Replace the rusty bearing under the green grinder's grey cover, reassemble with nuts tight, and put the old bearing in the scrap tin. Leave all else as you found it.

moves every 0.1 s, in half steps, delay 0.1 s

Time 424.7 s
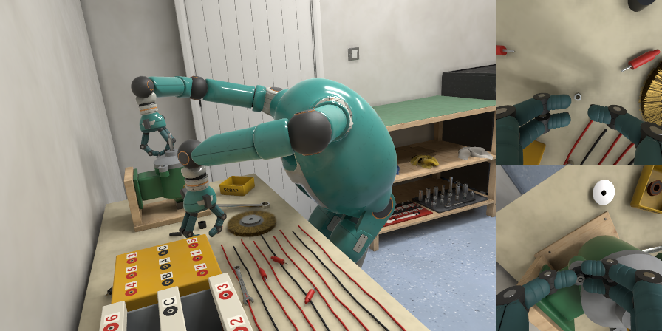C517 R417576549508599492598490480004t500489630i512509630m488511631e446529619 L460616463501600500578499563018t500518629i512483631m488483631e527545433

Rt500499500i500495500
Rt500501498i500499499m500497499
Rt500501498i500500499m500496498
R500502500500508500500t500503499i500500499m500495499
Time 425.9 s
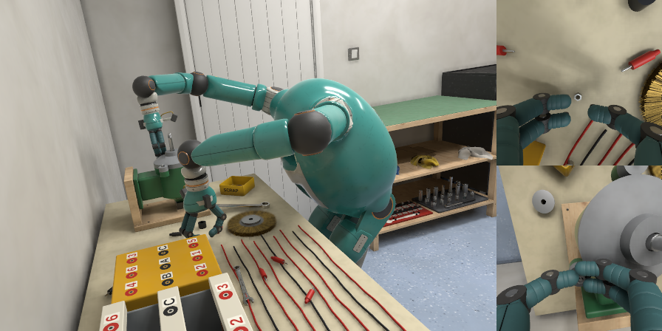C517 R418576548508599492512491401000t500491630i512503628m488511631e447525618 L460616463501600500578499563018t500518629i512483631m488483631e527545433

R499502494510608492500t500505497i500500501m500493497e508482491
R497502495510608492500i500499500
R497500495510608492500t500505497
R495500495510608492500e507484487
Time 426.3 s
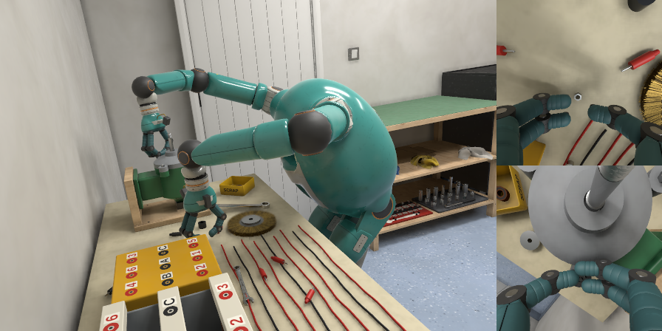C517 R418576547509599492436499423000t500491629i512503629m488510630e449522617 L460616463501600500578499563018t500518629i512483631m488483631e527545433

R495500497510608492500
R494500499509610494500t500506497
R492500500509608494500e508484491
R492500500510608492500e510482490
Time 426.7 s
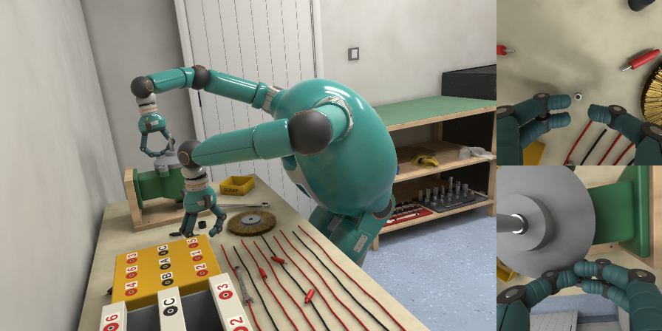C517 R417576546508599492400509503000t500491629i512503628m488509630e451518614 L460616463501600500578499563018t500518629i512483631m488483631e527545433

R491502502510610492500t500503498i500502501m500497499e508484489
R493502503510610492500e507488495
R493502505509608494500
R493504505509608494500e509482494
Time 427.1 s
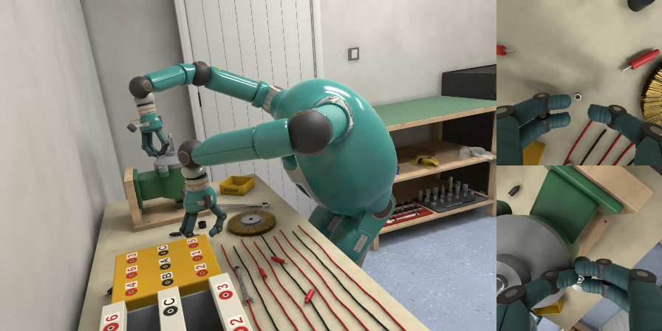C517 R416576546509599492428512568000t500490630i512504629m488509631e452516613 L460616463501600500578499563018t500518629i512483631m488483631e527545433

R495504505510608492500
R496502507512608492500
R496502507512608492500e514478491
R498502508509602494500t500503498m500498499
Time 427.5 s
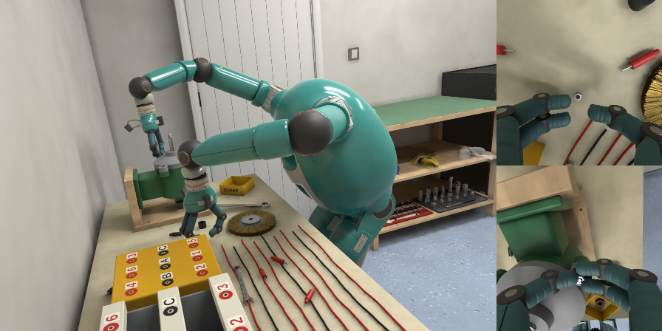C517 R415576547509599492510507599000t500491629i512504629m488509631e455511611 L460616463501600500578499563018t500518629i512483631m488483631e527545433

R499500506505564497500t500501500m500499500
R497500504502522498500t500499500i500501500m500501500
Rt500497500i500502500m500502500
Rt500496500i500504500m500503500
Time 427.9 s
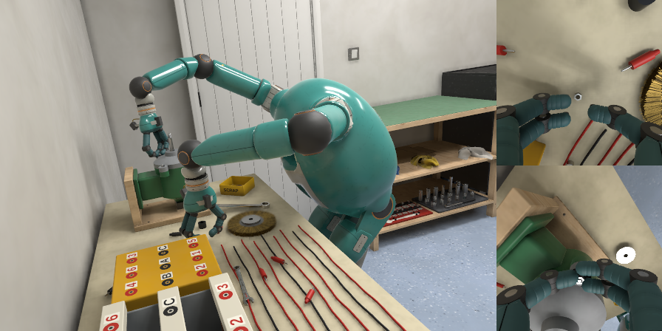C517 R415576548508599492538504592002t500489630i512505629m488511631e456509611 L460616463501600500578499563018t500518629i512483631m488483631e527545433

Rt500495500i500505500m500504500
Rt500495500i500507501m500505500
Ri500506501m500502500
Rt500499500i500505501
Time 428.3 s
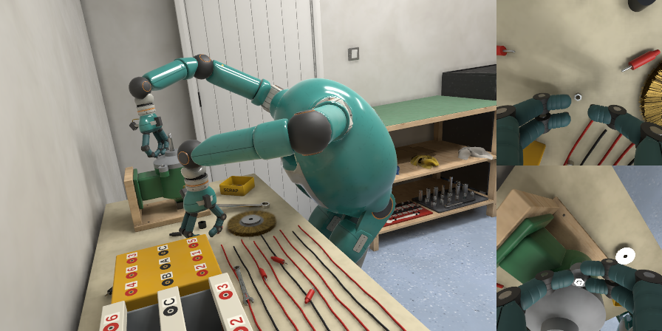C517 R415576548508599492538504592012t500484630i512512630m488515631e456509611 L460616463501600500578499563018t500518629i512483631m488483631e527545433

hold
hold
hold
R501498496495452503500
R501496494491404506500e490516508
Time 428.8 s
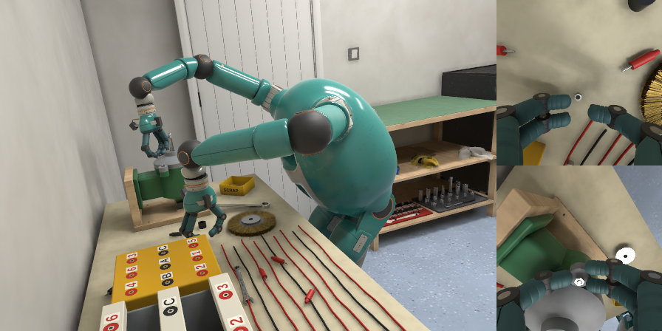C517 R415576548508599492534505594013t500484630i512514630m488515631e456509611 L460616463501600500578499563018t500518629i512483631m488483631e527545433

R501498496490386508500
R501498494490384508500e491518504
R503498495490384508500
R505498495490384508500
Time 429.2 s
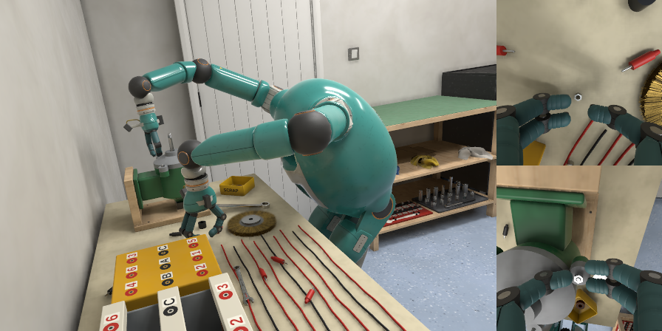C517 R416575546509599492442512581013t500484630i512514630m488515631e453514612 L460616463501600500578499563018t500518629i512483631m488483631e527545433

R505500497490382508500e493514507
R504500499490382508500
R506500499490384508500
R506502501490384508500e492518511
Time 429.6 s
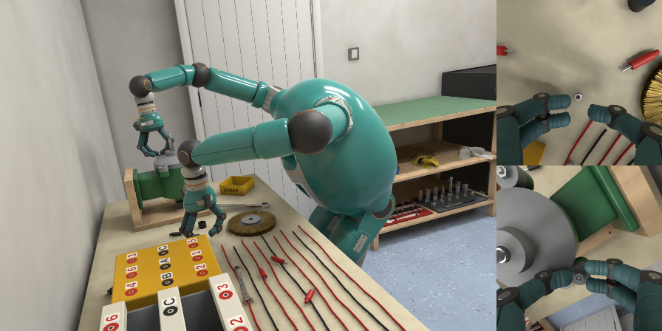C517 R417575546509599492401509506013t500484630i512514630m488515631e450518614 L460616463501600500578499563018t500518629i512483631m488483631e527545433

R506500501488384508500
R505498503488384508500e494512511
R505500505490384508500
R505500505490384508500
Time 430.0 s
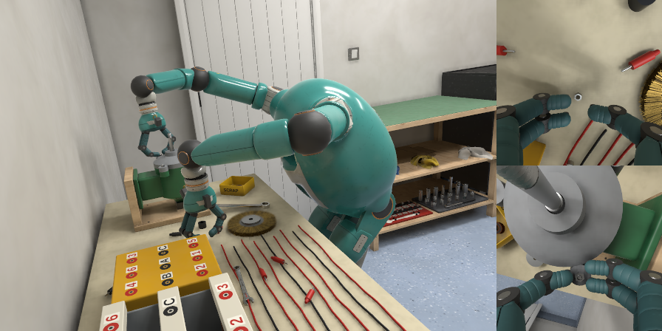C517 R418575547509599492431500427013t500484630i512514630m488515631e449521616 L460616463501600500578500563018t500518629i512483631m488483631e527545433

R501502504490384508500e494514507
R499500506490384508500
R501500504490384508500
R499502504488384510500e494514509
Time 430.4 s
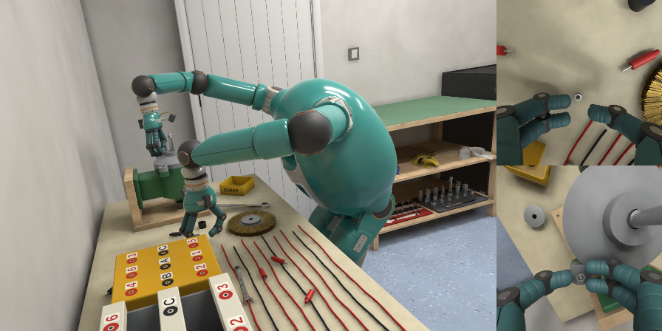C517 R418575548509599492500492400013t500484630i512514630m488515631e448524617 L460616463501600500578499563018t500518629i512483631m488483631e527545433

R497504505488384510500
R497504505490382508500
R495506503490382508500e496516501
R496504501490392508500t500505500i500496501m500495500
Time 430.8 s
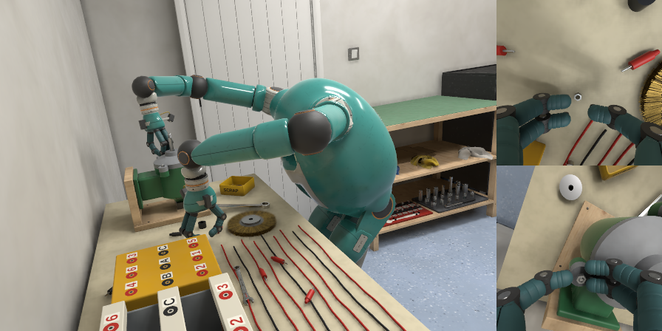C517 R417576549509599492577488437013t500484630i512514630m488514631e446528619 L460616464501600500578499563018t500518629i512483631m488483631e527545433

R498504502494432507500t500506500m500495500
Ri500495500m500495500
R500502500500496500500t500504500i500494500m500501500
Rt500499500i500494500m500501500
